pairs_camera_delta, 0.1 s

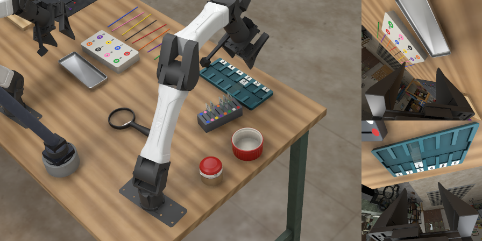R 184 -182 1835, 42 38 82, -65 -50 57, 75. L -385 -262 1979, 53 23 81, -84 24 49, 75. Camera 1314, -10 -69 -72

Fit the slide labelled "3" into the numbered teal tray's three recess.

R: position x=-8 y=-11 z=-17 rotation rx=+1.3 ry=+1.1 rz=-1.5 | L: position x=+0 y=+0 z=+0
